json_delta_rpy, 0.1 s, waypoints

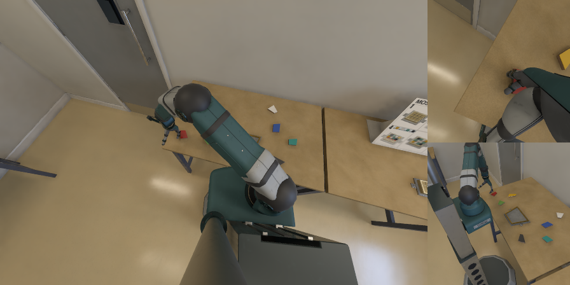R 347 478 60, -55 25 -80, 73 -33 -60, 96, tips 15 -12 123, 25 135 106, 4 108 125. Base. Head 5 66. Camera -1 179 849, 41 4 -91, 9 -100 0

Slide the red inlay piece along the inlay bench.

{"arm": {"position": {"x": 0.0, "y": 0.1, "z": -6.1}, "rotation": {"roll": -0.1, "pitch": 0.1, "yaw": 0.2}, "thumb": {"thumb_x": -0.3, "thumb_y": 0.4, "thumb_z": 0.2}, "index": {"index_x": 0.2, "index_y": 1.1, "index_z": -1.2}, "middle": {"middle_x": 0.0, "middle_y": 0.2, "middle_z": 0.0}}, "base": {"forward": 0.9, "left": 0.0, "turn_left": 0.0}, "head": {"pan": 0.1, "tilt": -0.3}}
